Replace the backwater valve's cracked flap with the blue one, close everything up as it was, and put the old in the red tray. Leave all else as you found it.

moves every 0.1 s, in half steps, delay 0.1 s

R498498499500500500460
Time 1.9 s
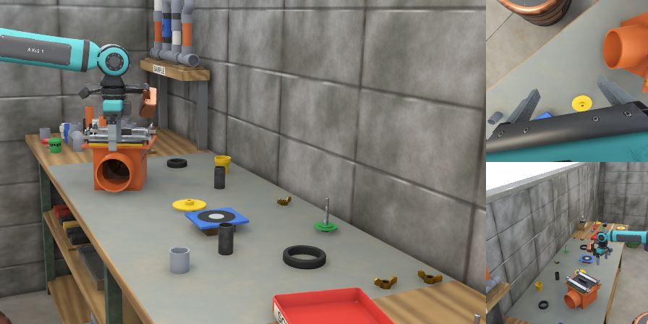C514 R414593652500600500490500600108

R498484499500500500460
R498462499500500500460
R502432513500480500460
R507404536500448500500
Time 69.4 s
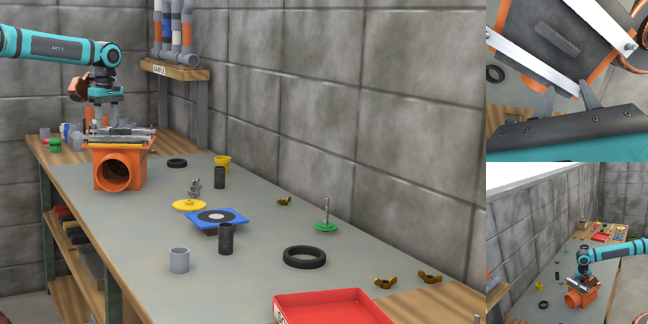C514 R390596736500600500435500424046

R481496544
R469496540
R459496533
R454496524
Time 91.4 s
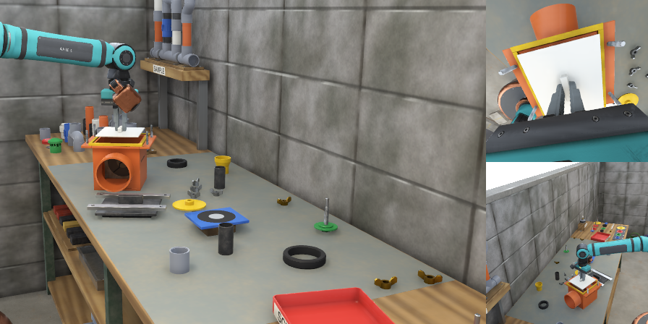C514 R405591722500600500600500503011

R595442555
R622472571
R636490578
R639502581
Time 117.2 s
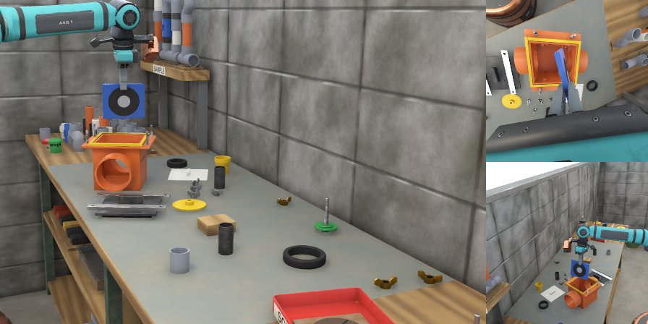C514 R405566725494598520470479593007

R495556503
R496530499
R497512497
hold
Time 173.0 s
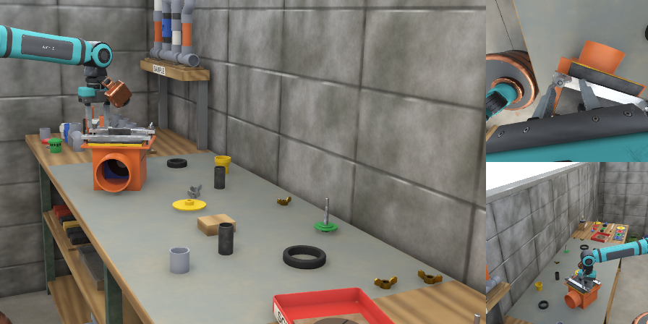C514 R381595733500600499583500556045

R476498551
R495498551
R512498544
R528498535
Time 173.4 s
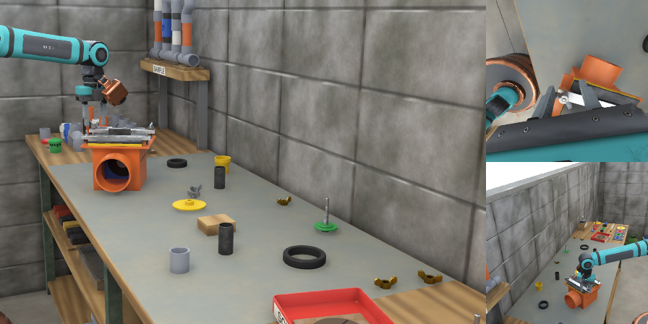C514 R380595742500600499583500556046

R540498520
R547498505
R546498484
R541498467
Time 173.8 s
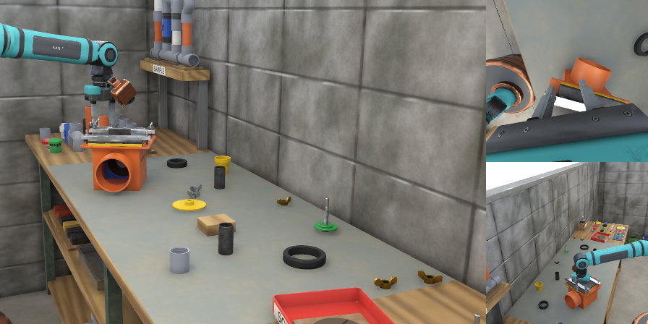C514 R386596744500600499583500556046

R533496452
R524496447
R508498446
R489498450
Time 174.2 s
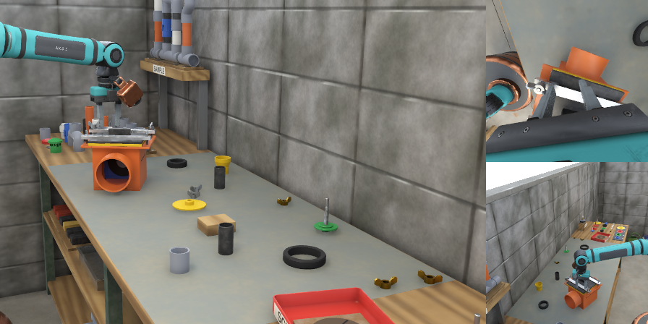C514 R391596735500600500583500555045

R472496459
R460498469
R451496488
R449498506
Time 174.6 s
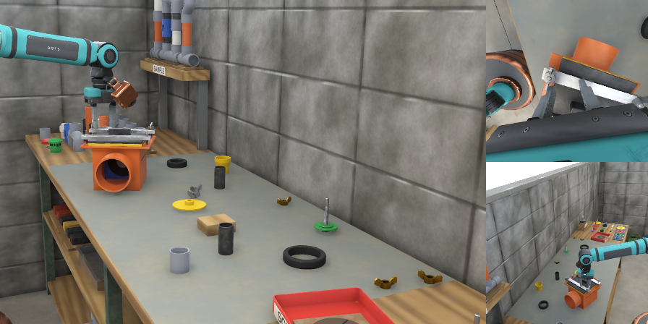C514 R385596731500600500583500555045

R453498526
R459498539
R471498549
R485498552
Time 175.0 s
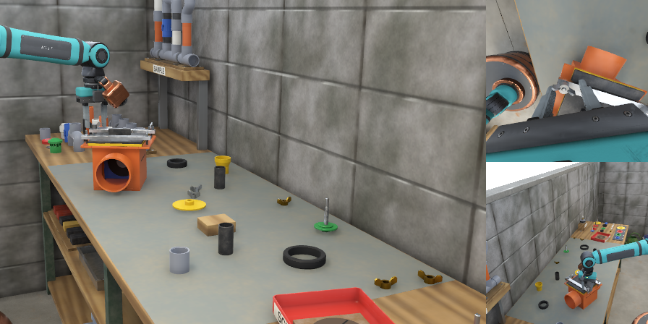C514 R379596737500600499583500556046

R505498548
R521498539
R535496527
R544498513
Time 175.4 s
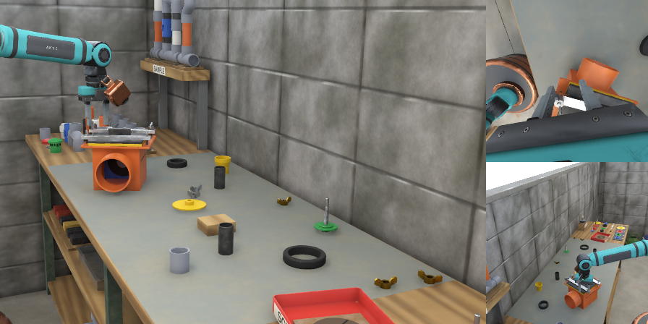C514 R382596744500600499583500556046

R547498493
R544498475
R537498458
R530496449
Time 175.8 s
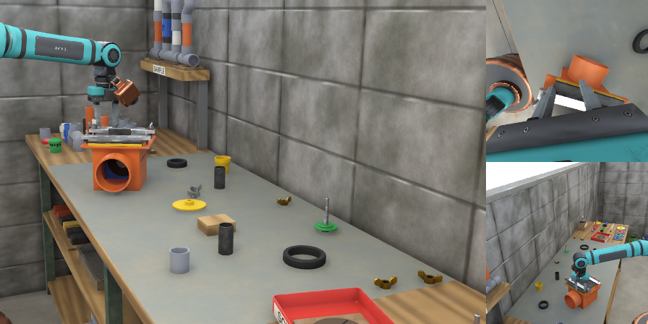C514 R389596741500600500583500555046

R514498446
R497498446
R477496454
R465496465
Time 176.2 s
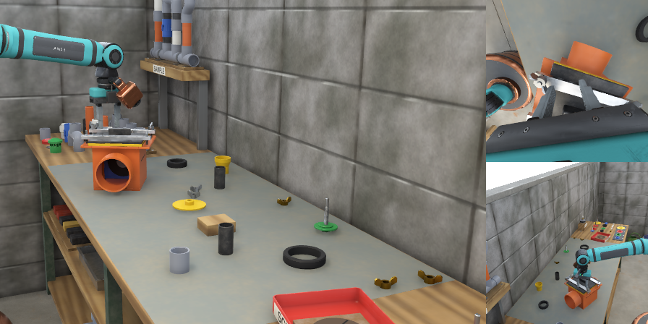C514 R389596732500600500583500555045

R456496481
R450498498
R450498517
R455498533
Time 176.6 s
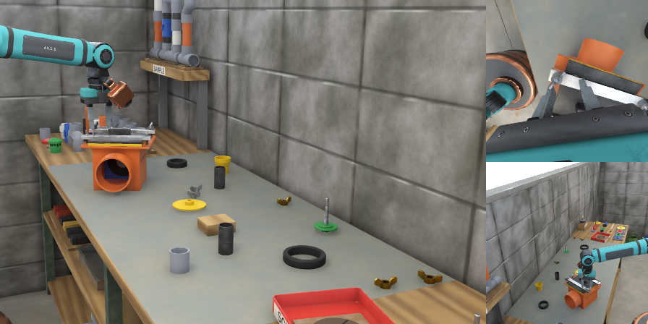C514 R383596732500600500583500556045

R466498545
R478498552
R496498549
R515498543
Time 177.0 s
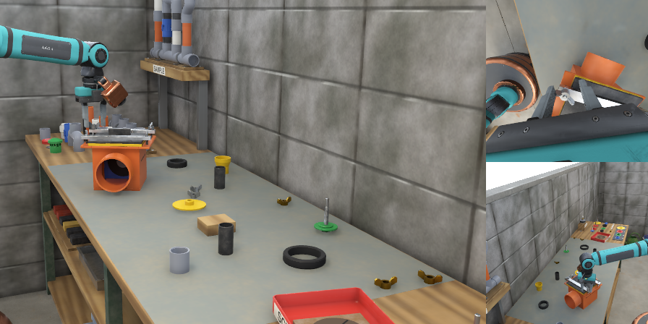C514 R379596741500600499583500556046

R531498534
R540496520
R546498501
R546498482
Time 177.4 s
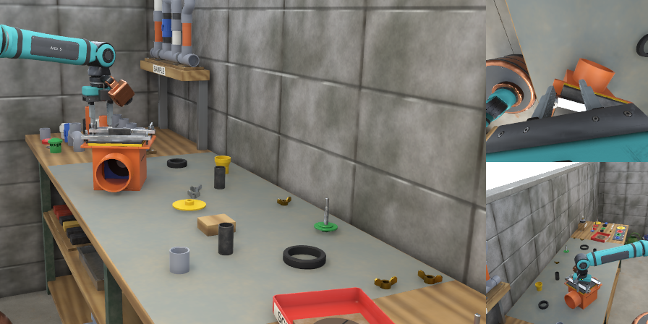C514 R386596744500600499583500556046

R541498465
R535498453
R520498448
R504498444
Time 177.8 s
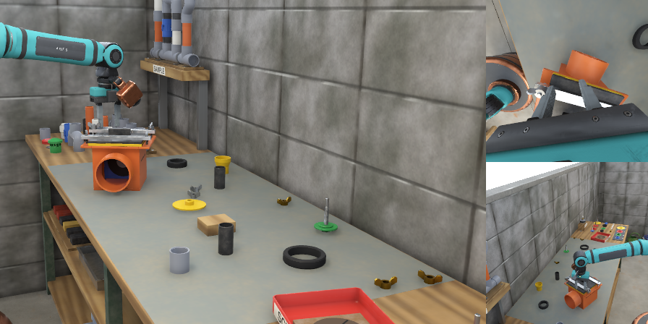C514 R391597737500600500583500555045

R485496451
R469496460
R458498473
R451496488
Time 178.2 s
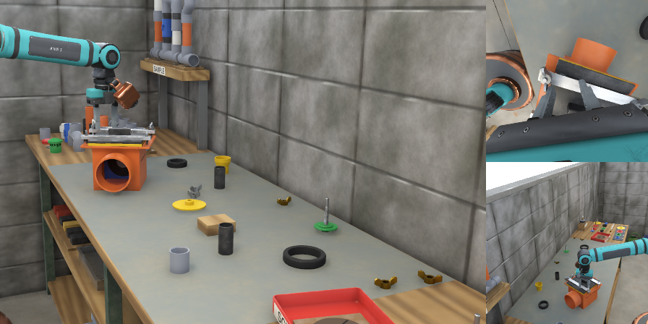C514 R387596731500600500583500555046

R453498509
R457498528500492500500
R467498523500462500500
R476498509500422500500
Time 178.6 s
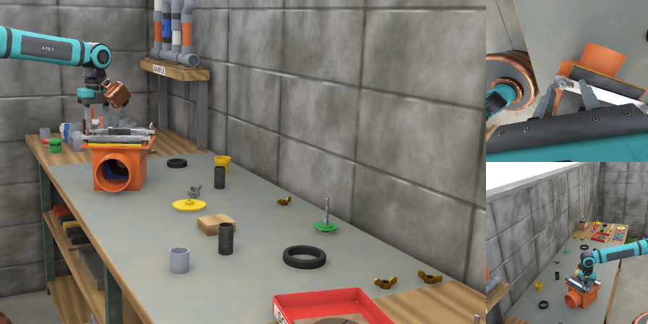C514 R380597734500600499576500565046

R487498496502390501500
R494498494502370501500
R497498495500364500500
R499498497500362500500
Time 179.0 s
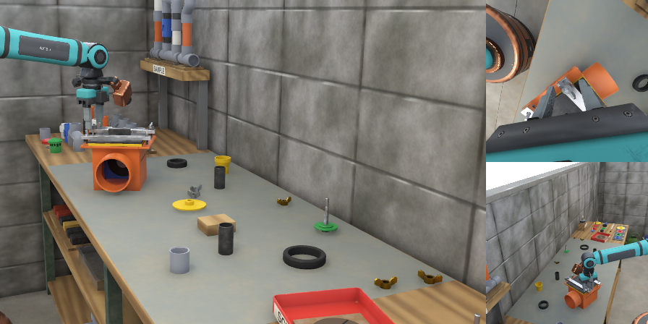C514 R379597734500600500512500599046

R499498497500396500500
R499498497502442501460
R499496497502478501460
R497496497500496500460
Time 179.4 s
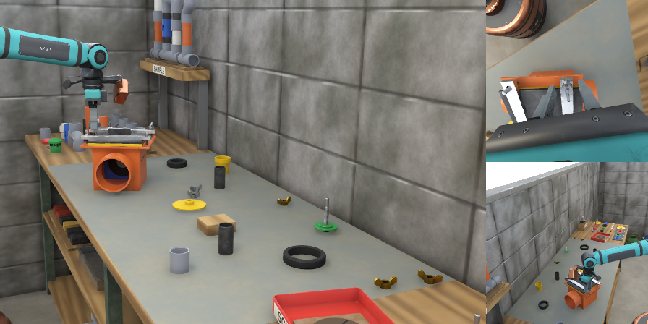C514 R379597734500600500476500597021

R498496499500500500479
hold
hold
hold
R499496497500538500500
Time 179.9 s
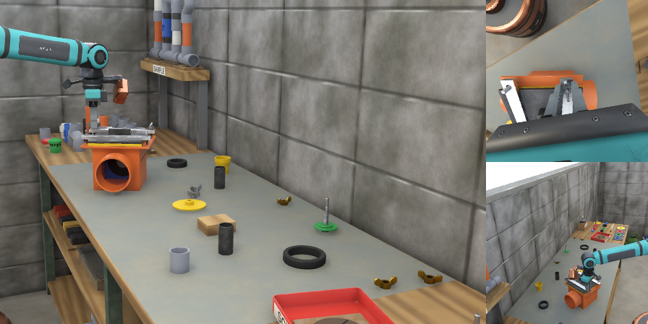C514 R379597734500600500476500597017

R499498497500576500500
R499498497500608500500
R499498497500618500500
R498498499500624500500
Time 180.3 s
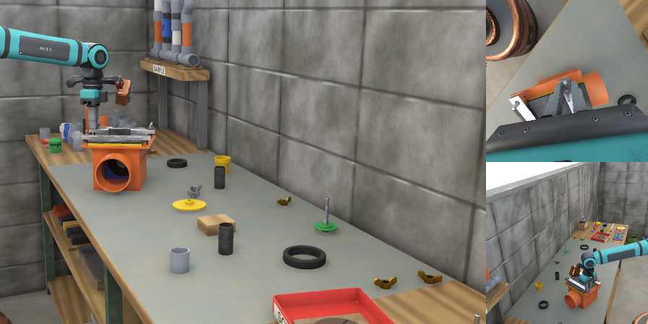C514 R379597733500600500536500593017

R498498499500624500500
R498498499500622500500
R498498499498612499500
R498498499498580499500
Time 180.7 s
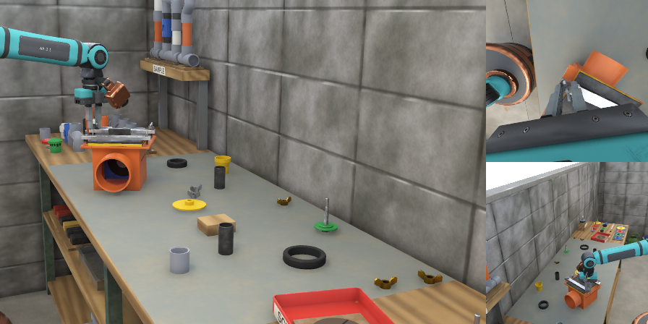C514 R379597734500600500587500549018

R499498497500544500500
hold
R499498497
hold
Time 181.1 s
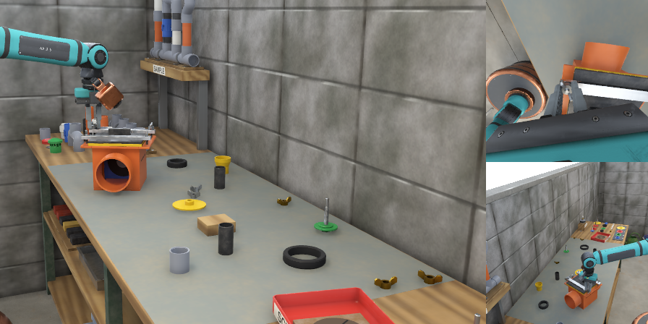C514 R379597734500600500592500539018

hold
hold
R499498497500500500522
hold
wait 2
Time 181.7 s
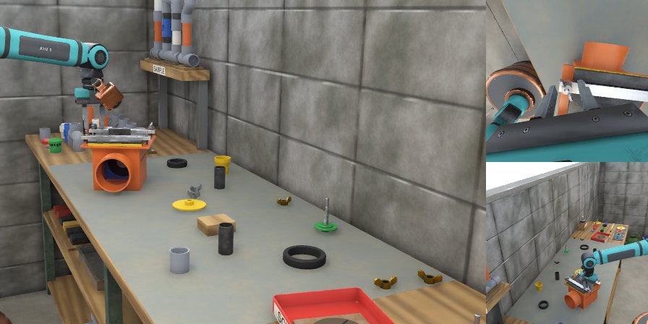C514 R379597733500600500592500539040

R501484498
R507464498
R522452499501478498500
R540452499501436498500
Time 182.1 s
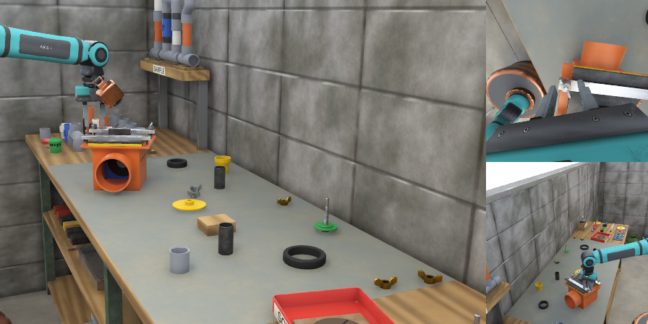C514 R381593734500600500591500541040

R555462500500398500500
R563472500500378500500
R566482499500374500500
R566488499500372500500
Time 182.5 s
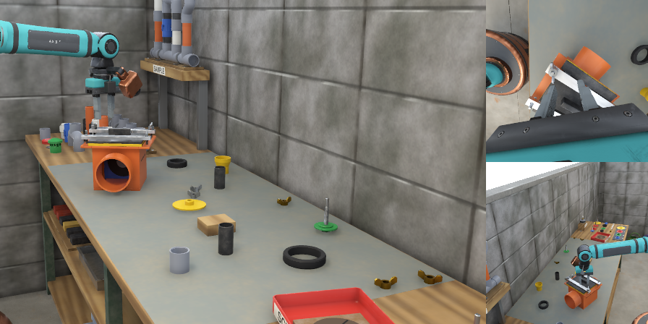C514 R392587734500600500541500591040

R568490500501372498500
R570494500501372498500
R568494500501372498500
R570498500500372500500
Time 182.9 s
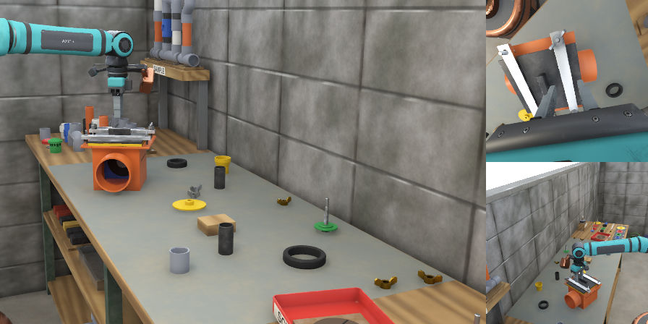C514 R404587734500600500467500594040

R568498500500372500500
R570500500500372500500
R568500498502372501500
R568502500502372501500
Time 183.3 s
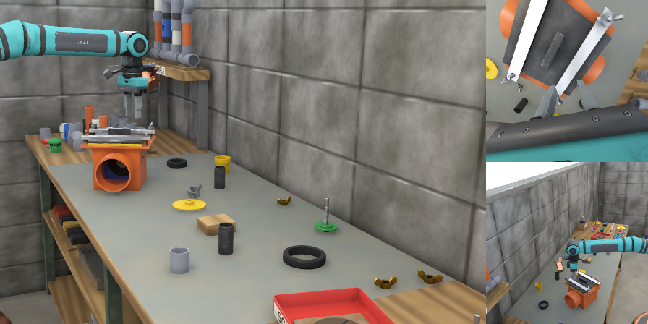C514 R416587735500600500411500546040

R568504500500378500500
R555510500500410500500
R540514499500448500500
R522510497
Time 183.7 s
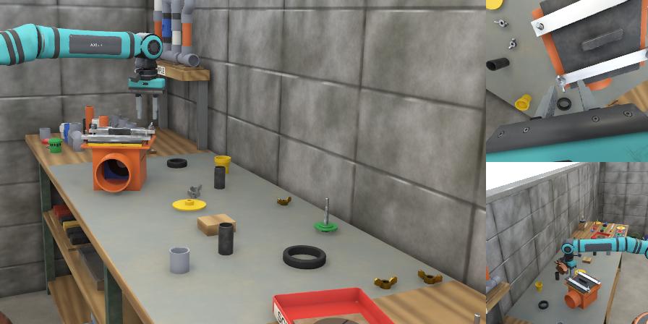C514 R425589735500600500400500500040

hold
R501498498
hold
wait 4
R499512497501498498500
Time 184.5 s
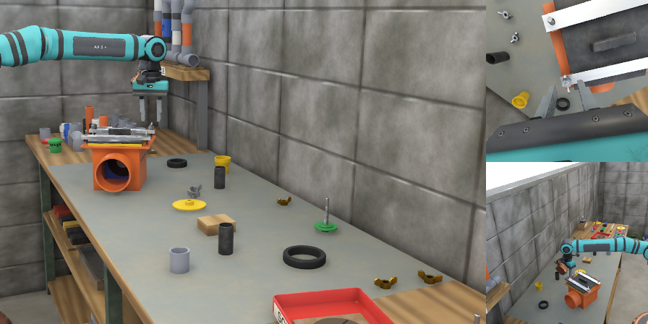C514 R426590735500600500400500497040

R499526497
R499536497
R496532499
R498520499
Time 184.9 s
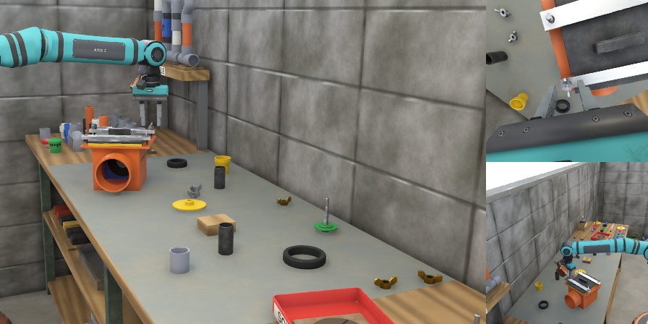C514 R426596735500600500400500497040

hold
hold
hold
R499496497500500500460
hold
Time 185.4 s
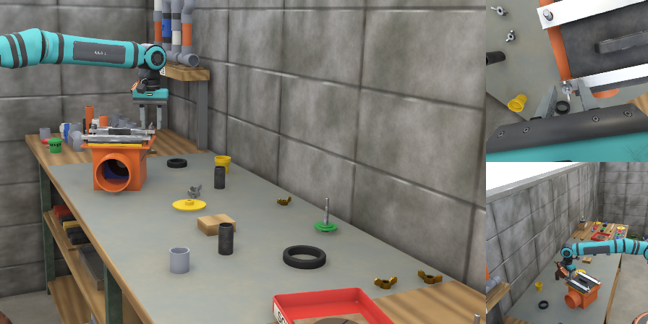C514 R426597735500600500400500497039

hold
hold
hold
hold
R499498497500530500500
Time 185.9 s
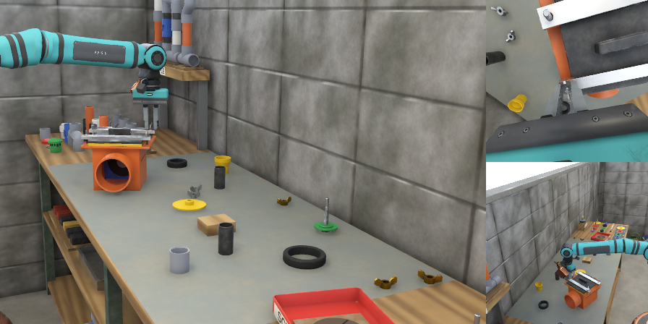C514 R426597735500600500400500497017

R499498497500560500500
R499498497500586500500
R499498497500596500500
R499498497500600500500
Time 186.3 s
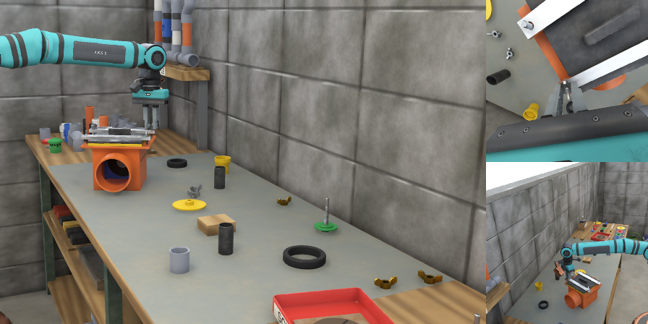C514 R426597735500600500410500544017

R499498497500600500500
R499498497500598500500
R499498497501590498500
R499498497501564498500
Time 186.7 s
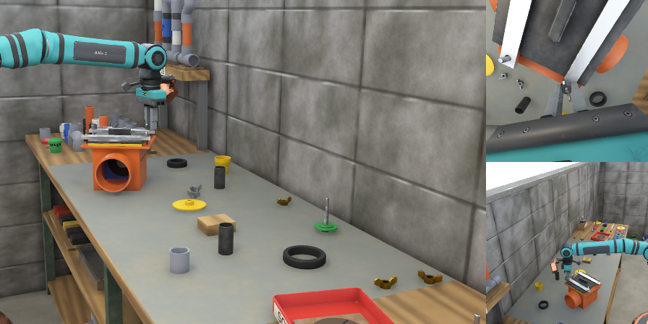C514 R426597735500600500442500581018

R499498497501536498500
hold
R499498497500504500500
hold
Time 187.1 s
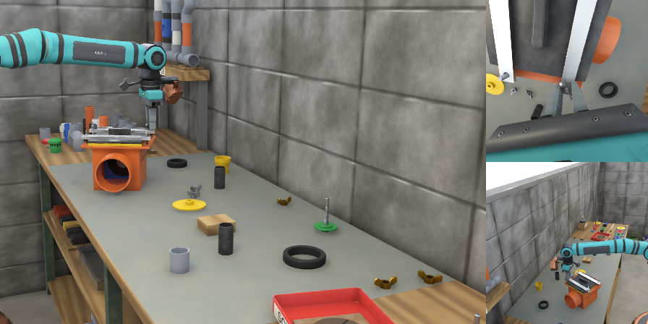C514 R426597735500600500455500589018

hold
hold
R499498497500500500518
hold
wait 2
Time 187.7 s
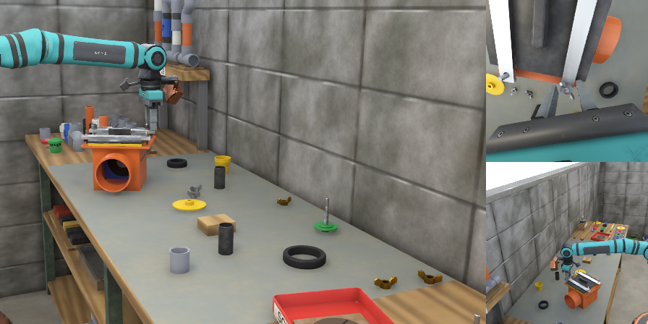C514 R426597735500600500455500589036

R499482497
R499458496
R517440482
R548438459
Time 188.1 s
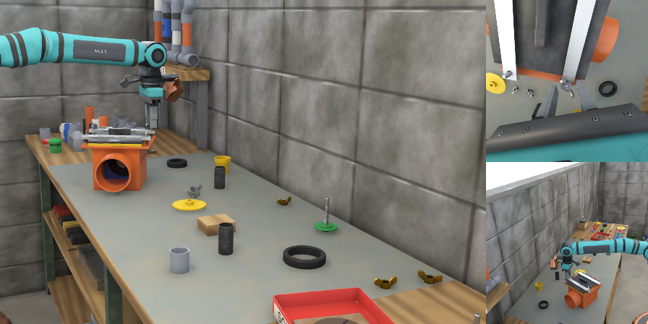C514 R427592734500600500455500589036

R584452431
R613474409
R626498397
R631524394
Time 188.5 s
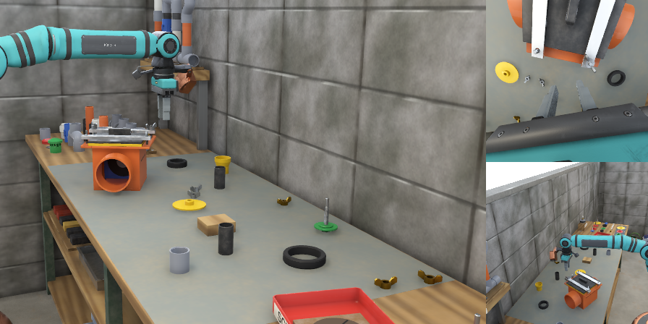C514 R444587721500600500455499589036

R620556401
R600596416
R574630436499498497500
R548656457
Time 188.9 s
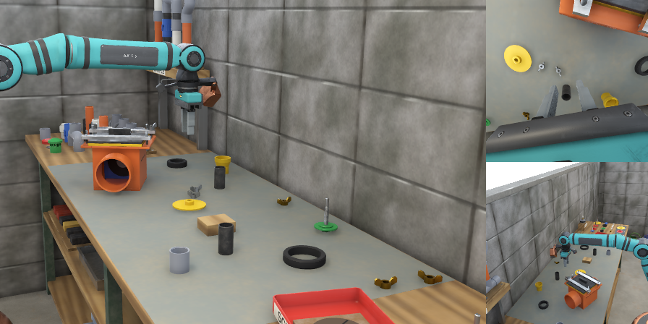C514 R463604706500600500454500589036

R527656475
R513640486
R504610493
R499576496500500500500
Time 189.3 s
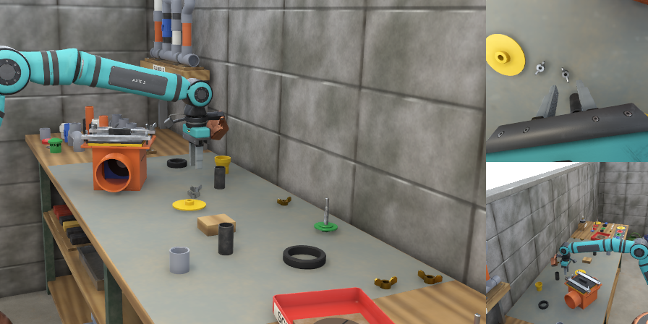C514 R466627704500600500454500589036

R497544497
R499520497
R498506499
hold
